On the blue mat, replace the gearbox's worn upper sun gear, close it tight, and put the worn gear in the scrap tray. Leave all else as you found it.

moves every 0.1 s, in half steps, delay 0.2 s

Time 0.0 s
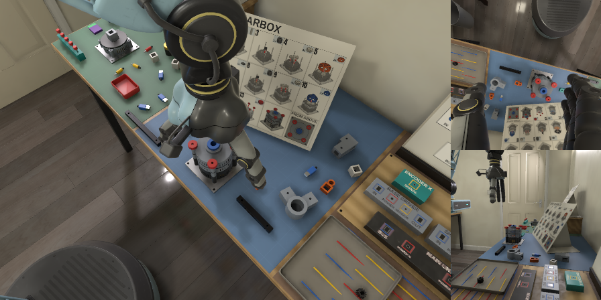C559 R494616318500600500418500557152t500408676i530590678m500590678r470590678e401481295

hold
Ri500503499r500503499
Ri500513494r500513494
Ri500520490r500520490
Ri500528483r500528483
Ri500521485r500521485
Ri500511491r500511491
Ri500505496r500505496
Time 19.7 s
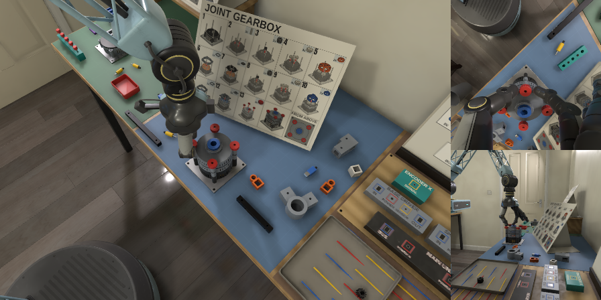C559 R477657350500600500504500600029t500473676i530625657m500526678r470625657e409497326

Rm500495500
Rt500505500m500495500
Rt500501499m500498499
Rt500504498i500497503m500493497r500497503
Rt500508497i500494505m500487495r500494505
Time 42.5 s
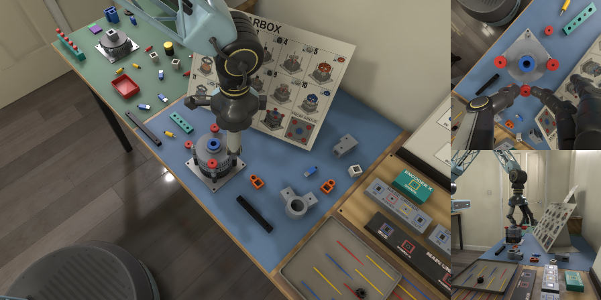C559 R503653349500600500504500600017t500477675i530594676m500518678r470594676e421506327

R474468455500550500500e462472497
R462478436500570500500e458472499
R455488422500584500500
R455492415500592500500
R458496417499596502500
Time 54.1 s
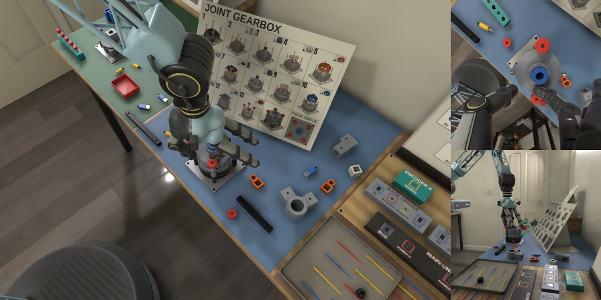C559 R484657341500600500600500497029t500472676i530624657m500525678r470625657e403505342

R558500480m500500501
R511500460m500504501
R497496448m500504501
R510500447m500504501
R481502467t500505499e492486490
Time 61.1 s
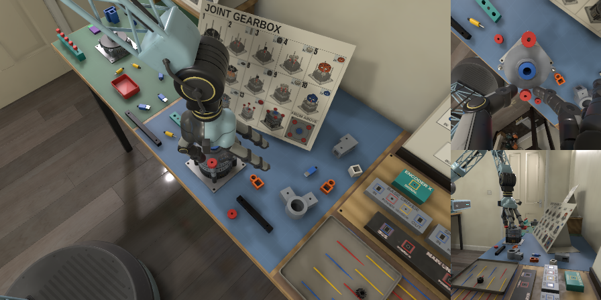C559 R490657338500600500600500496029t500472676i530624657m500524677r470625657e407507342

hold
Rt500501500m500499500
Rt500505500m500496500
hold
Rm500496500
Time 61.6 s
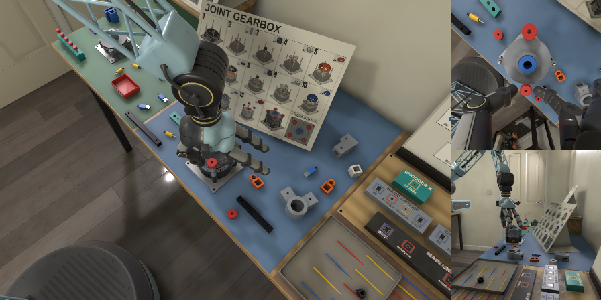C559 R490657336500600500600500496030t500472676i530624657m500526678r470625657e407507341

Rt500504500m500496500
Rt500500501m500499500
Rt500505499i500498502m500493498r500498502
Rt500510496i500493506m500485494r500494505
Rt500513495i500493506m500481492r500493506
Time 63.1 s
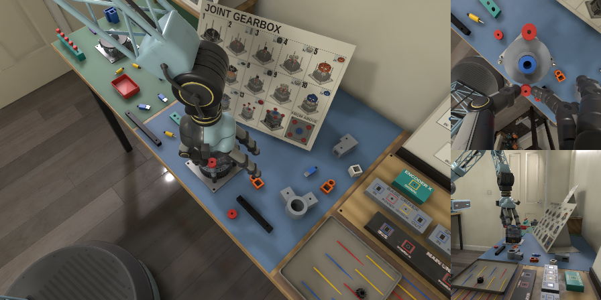C559 R490657336500600500600500496017t500479675i530603673m500519677r470606671e407506341

R500490500i500497501r500496502
R500490500r500495502
R501492498r500495502
R501494498
hold
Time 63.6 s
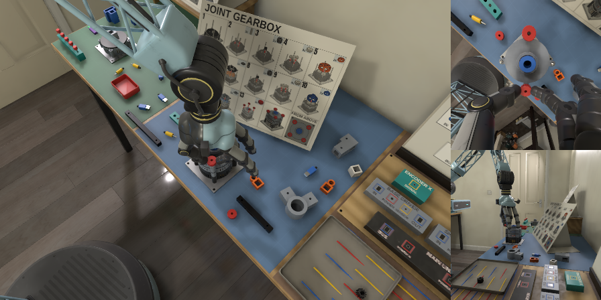C559 R490654336500600500600500496017t500479675i530595676m500519677r470599674e406505340

hold
hold
R498484496500510500500
R495470490500524500500
R489466476500546500500
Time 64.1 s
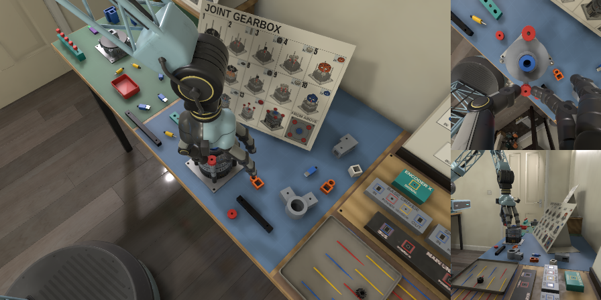C559 R490653336500600500600500496017t500479675i530595676m500519677r470596676e406505340

R485476467500566500500
R484488462500582500500e476506523
R484496462500588500500
R487500464500590500500
R494500468498592499500
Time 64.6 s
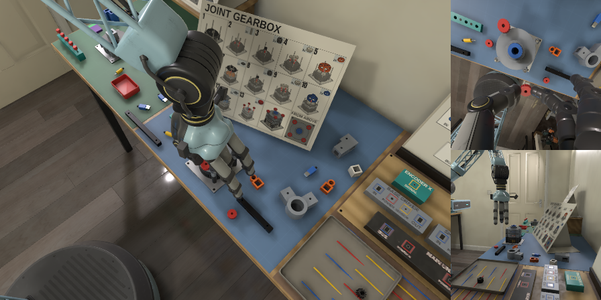C559 R486647329500600501583500445017t500479675i530595676m500519677r470596676e400503342

R500500474499592502500e492534542
R509500482500590500500e496540544
R516500489500590500500e500544545
R522502495498592499500
R528514501498592499500
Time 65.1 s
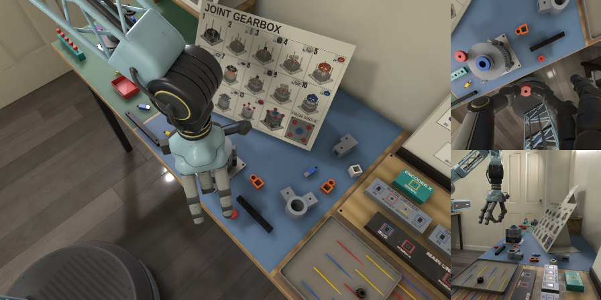C559 R486647322500600500524500403017t500479675i530595676m500519677r470596676e397510351

R529534502500588500500
R528568501500574500500e537578542
R521596501500558500500e544584539
R512604503499536497500e543576529
R507594500501520498500e535558520
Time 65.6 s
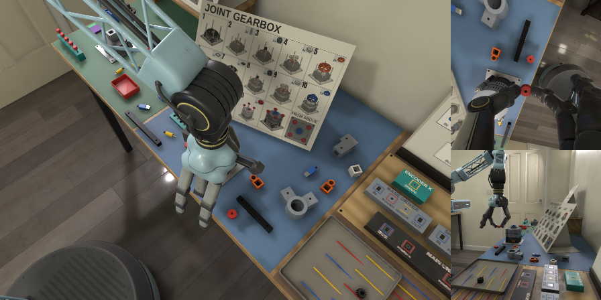C559 R493657322499600499444499417017t500479675i530595676m500519677r470596676e402526362

R501578498501508498500e529546511
R501564498e525536506
R500546500
R498532499
R500516500
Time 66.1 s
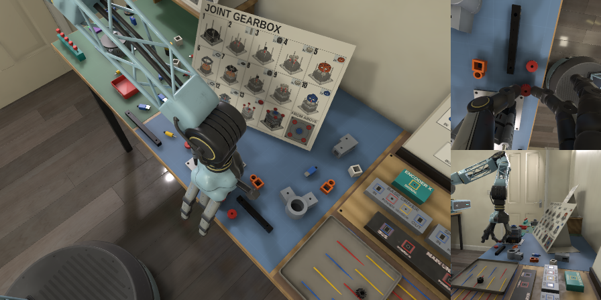C559 R495678322500600499433499426017t500479675i530595676m500519677r470596676e412541367

R500504500
hold
hold
Rt500506498m500490497
Rt500499500m500499500
Rm500501500
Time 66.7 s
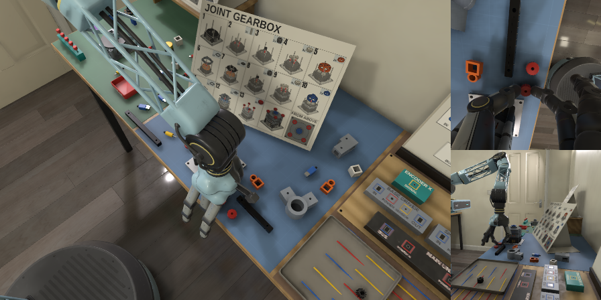C559 R495682322500600500433500425017t500479675i530595676m500519677r470596676e413543367

hold
Rt500499500
Rm500500499
Rt500496500m500503500
Rt500496500m500504500
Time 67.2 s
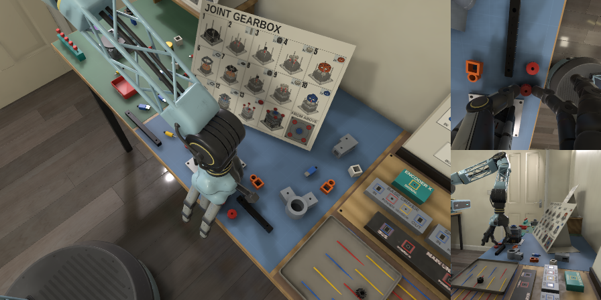C559 R494681322500600500433500425021t500477675i530595676m500521678r470596676e413543367

Ri500504498r500504498
Ri500515492r500515492
Ri500520489m500501500r500520488
R500498500i500519488r500519488
R500486500i500514490r500514490
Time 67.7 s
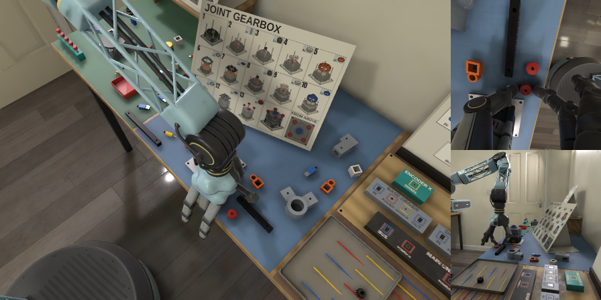C559 R494681322500600500433500425028t500473676i530597675m500524678r470598675e413543367

R500466500i500510492m500501500r500509493
R499436502r500506495e474464496
R499408502500496500500i500504497e462450493
R494386506500484500500e450432485
R488372511499466502500i500501499e442418475
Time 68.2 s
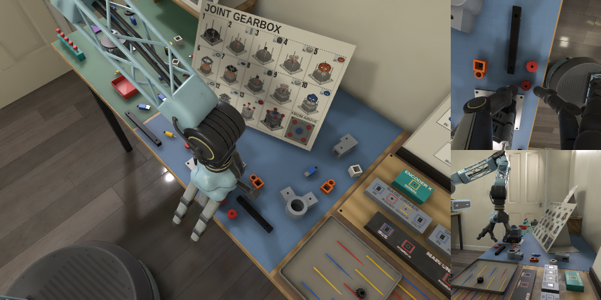C559 R495677322500600500433500425029t500473676i530622660m500525678r470622659e411539367

R480384520499444502500e442416468
R475418529499424502500e449424465
R473456535499412502500e461438464
R474482538499406502500e475450465
R478496543501406503500e486460470
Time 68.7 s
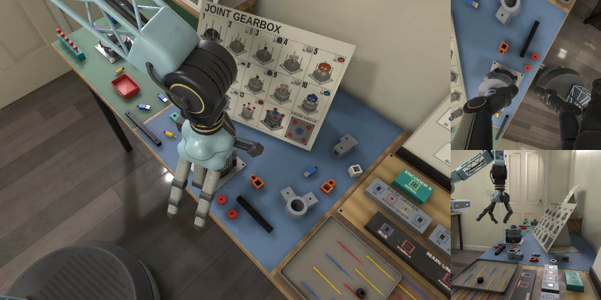C559 R491647326501600500466500406030t500473676i530624657m500526678r470625657e396519360

R485500550501408503500e494468472
R494500558500408500500e499474476
R500500564500408500500e502480478
R505500567500410500500e508488484
R513502570501414503500e515496488
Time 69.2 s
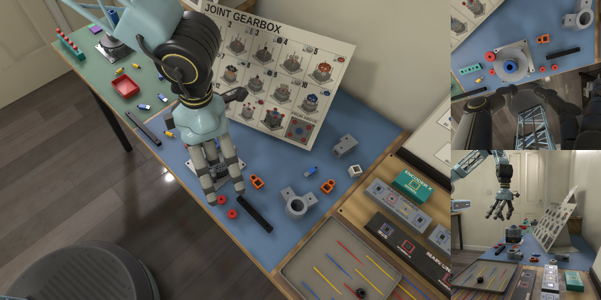C559 R486645336500600500540500408030t500473676i530624657m500526678r470625657e392509352

R516502569502420501500e519500493
R515506562500430500500e520504494
R512510552500442500500e518506497
R511516542502452501500e519510500
R510522530502466501500e518512502
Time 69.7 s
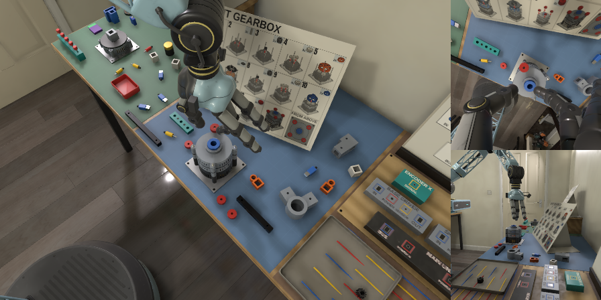C559 R489645355500600499595500468030t500473676i530624657m500526678r470625657e396508350

R504526519501480498500
R501522510501490498500
hold
hold
hold
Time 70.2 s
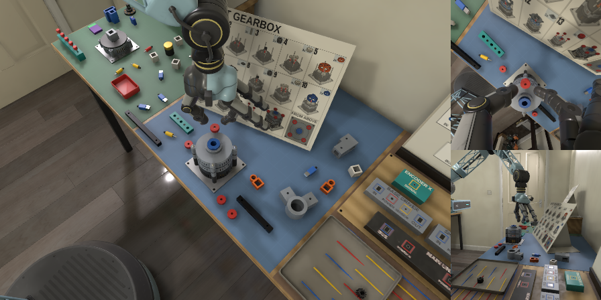C559 R491650363500600500600500496030t500473676i530624657m500526678r470625657e400511351

hold
hold
R500516500
R499530502
R499534502
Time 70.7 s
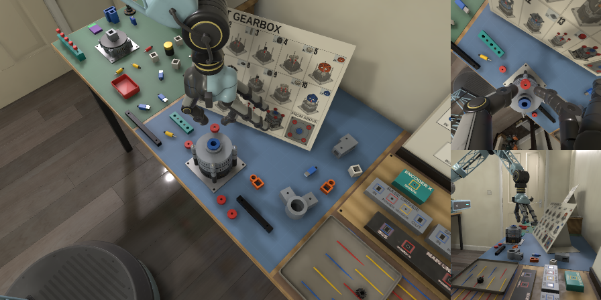C559 R491651363500600500600500496030t500473676i530624657m500526678r470625657e400511351

R498524496
R479514477
R466508467
R479502492
R499502528
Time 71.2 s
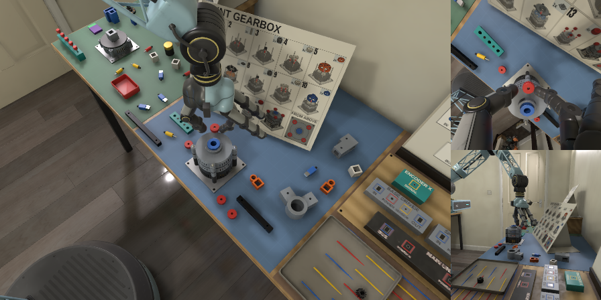C559 R488658360500600500600500496031t500473676i530624657m500527678r470625657e402513352

R498502551m500496500
R489502552e485514524
R519500533m500492499e509524520
R562500511m500490498e539532510
R552502481m500496499e536516495
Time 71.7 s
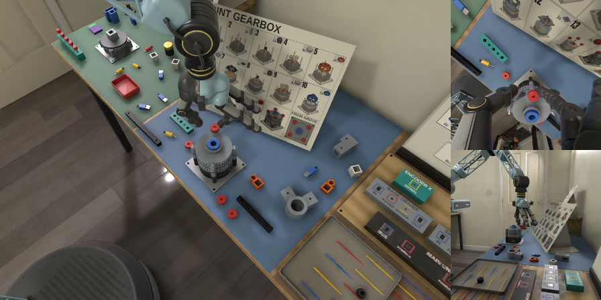C559 R486658366500600500600500496036t500473676i530624657m500532680r470625657e399513353

R512500458m500501500e516492482
R499496450e511486479
R512500448e515490481
R483500468e491480487
R441500481t500508499e465470492
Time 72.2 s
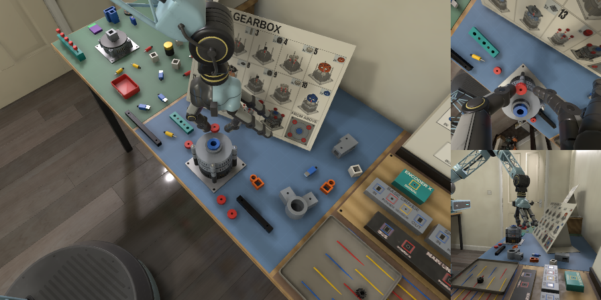C559 R494658361500600500600500496035t500467677i530624657m500525678r470625657e405516352

R452498505t500509498e467484503
R483502527t500504498i500499501m500484496r500499501e485508516
R492504542t500506497i500493506m500470492r500495504e488516523
R487500546499500502500t500510496m500471490r500493506e484512521
R516498534t500508497i500492506m500475491r500493506e508522517
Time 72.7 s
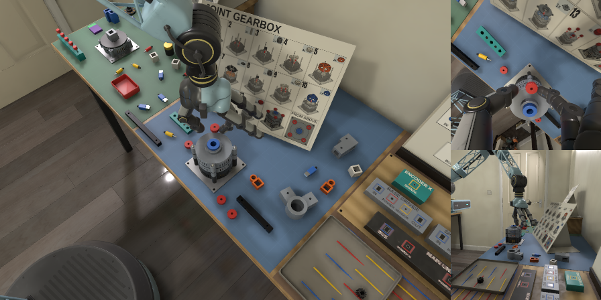C559 R488658362501600500600499496033t500474675i530624658m500530679r470624657e401512351

R554500512t500506499i500492506m500475492r500492506
R548500480t500492504i500507494m500511504r500506495
R511500460
R502500444t500491503m500517505
R511504441t500495501m500506501r500503497
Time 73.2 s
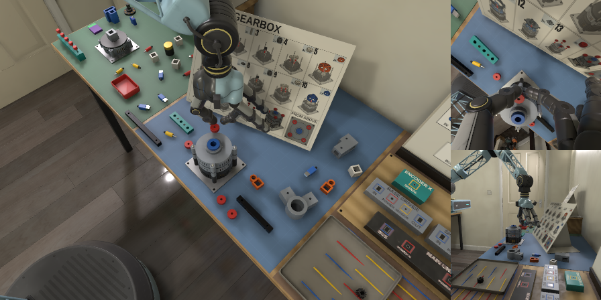C559 R494657367499600500600501497014t500478674i530619662m500515675r470619662e404517354

R484502462
R441500481t500505499r500501499
R451498507t500508499r500503497
R482500529m500489497
R491502544m500482496
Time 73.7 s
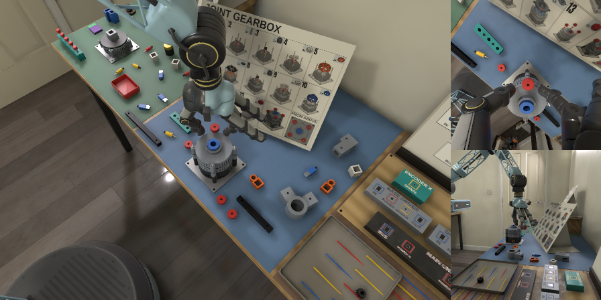C559 R488657360500600501600500497049t500468677i530624657m500541681r470622659e403512350

R488500545m500487497e480516525
R520500532m500488497
R558502513m500487497
R549502482m500496499
R511500460m500504501
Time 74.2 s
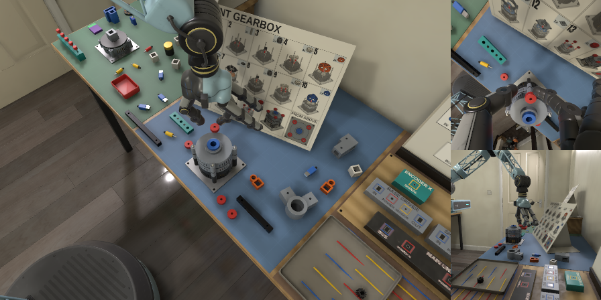C559 R490657368500600500600500497027t500472676i530624657m500522677r470622659e400515354

R499496450m500506502
R510498447t500503499
R481500467
R440500483t500509497
R452498505t500510497
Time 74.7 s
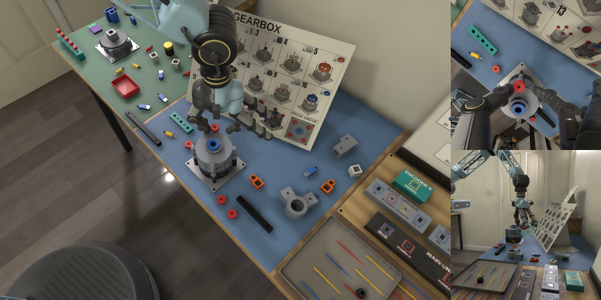C559 R494657360500600501600501496037t500464678i530624657m500525678r470622659e406515351

R483500527t500503499e482510522
R491504544m500482496
R480502547t500499501
R478500531m500490498
R485500512m500489497
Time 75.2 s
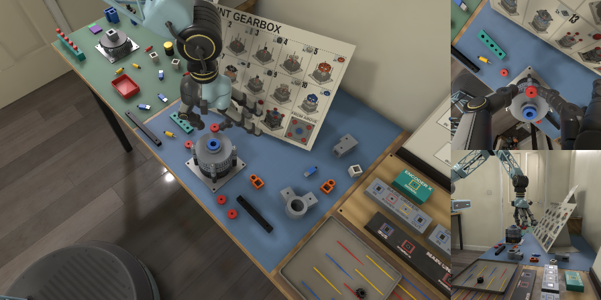C559 R487657365500600500600500496035t500473675i530624657m500531679r470622659e400513353

Rm500490497
R497500498
hold
hold
Rm500497499
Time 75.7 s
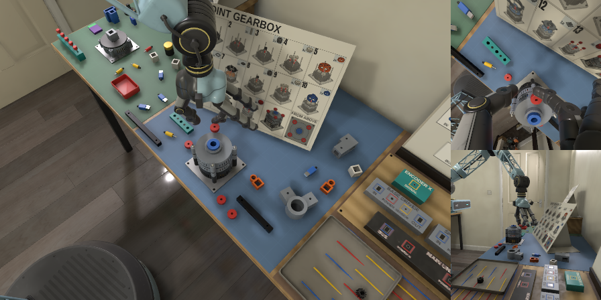C559 R485657368500600500600500497028t500472676i530624657m500524677r470622659e398513354

hold
Rm500498500
R524498499
R564498500m500499500
R565500487m500501500
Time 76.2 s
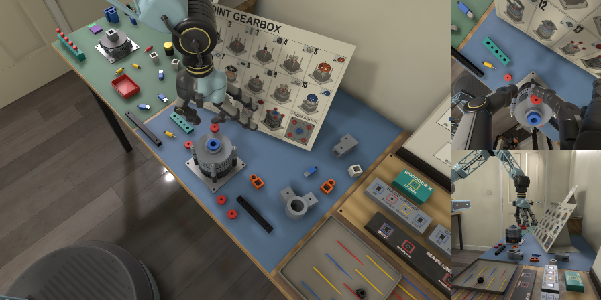C559 R485657368500600500600500497027t500472676i530624657m500523677r470622659e398513354

R523502467m500503501
R497498453m500504501
R509498444
R498500458e498488489
R450500478t500507498
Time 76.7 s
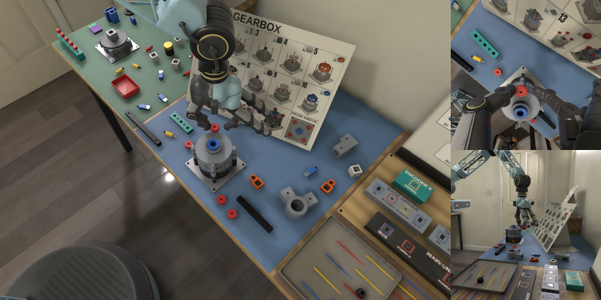C559 R493657362500600500600500497033t500468677i530624657m500524678r470622659e405515352

R442500494t500511497
R473500521t500506499
R493504538t500501500m500483497
R482502548m500485496
R503498537m500492498
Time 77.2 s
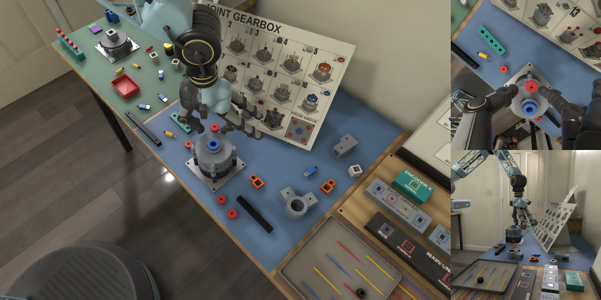C559 R488657361501600501600499497039t500473675i530624657m500536680r470622659e401512351

R547500523m500490497
R559502492t500499500
R524500466m500501500
R499496452m500503501
R511498445e512492484
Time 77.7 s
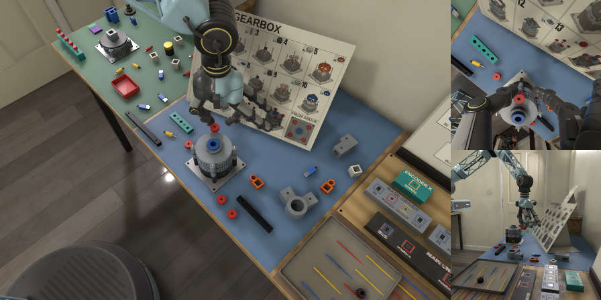C559 R495658367499600500600501497028t500471676i530624657m500522677r470622659e404517354

R498500458t500504499m500502501
R450500478t500507499
R436498507t500507499
R471498534t500502500
R501502548
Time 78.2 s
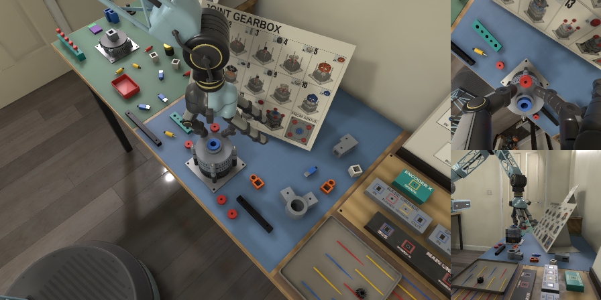C559 R488657358500600500600500496031t500471676i530624657m500526678r470622659e404512350

R489502555t500499500
R502500542m500495499
R548498521m500491498e528530515
R563502490m500494499
R526502467m500499500
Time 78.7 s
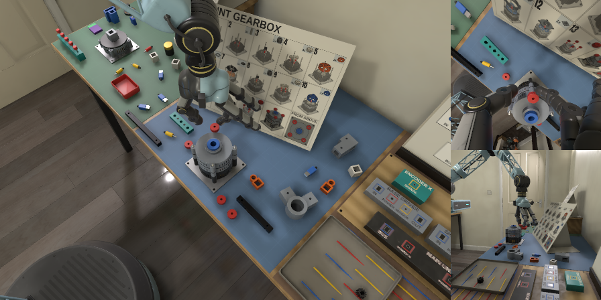C559 R488657368500600500600500497032t500472676i530624657m500528678r470622659e400514353

R498498454m500501500
R511498445
R496500457t500504499
R451500476t500507498
R437498510t500507498
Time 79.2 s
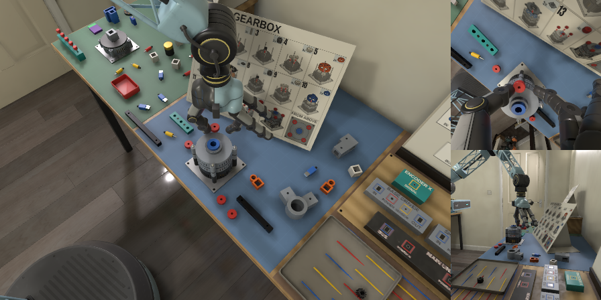C559 R495657359500600500600500497036t500466677i530624657m500525678r470622659e406515352

R473498535t500502500
R501500548e484518525
R489502555t500499501
R502500542m500495499
R550500522m500491498
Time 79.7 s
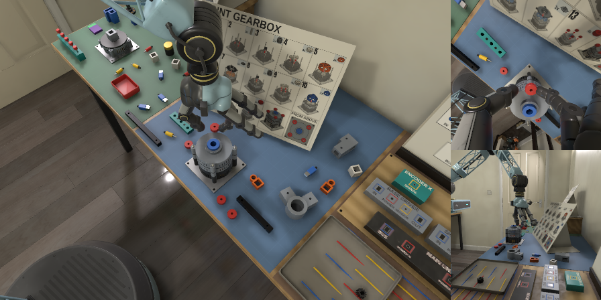C559 R488657364500600500600500496035t500473676i530624657m500531679r470622659e401512352

R563502490
R527500465m500499500
R499496452
R511498445t500502499
R497500460t500504499
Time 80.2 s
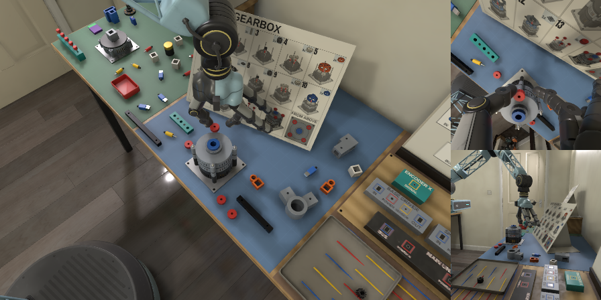C559 R493657365499600500600501497032t500470677i530624657m500525678r470622659e404516353

R451500476t500507498m500501500
R437498510t500507498e456480505
R473498535t500502499
R501502548
R489502555t500499501m500496500
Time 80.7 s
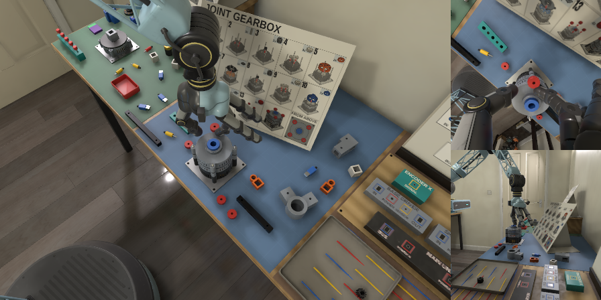C559 R487657358500600501600500497030t500472676i530624657m500526678r470622659e401511350

R477498540m500494499
R484500521m500491498
Rm500490498
R499500497m500492499
R499498497m500494499
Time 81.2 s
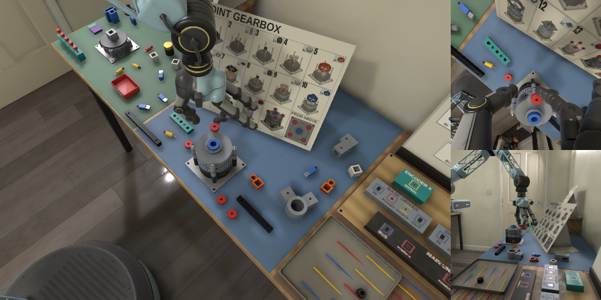C559 R485657368500600500600500497032t500472676i530624657m500528678r470622659e398513354

R526498500
R567500500
R565500487
R524502466m500503500
R498498454m500504501
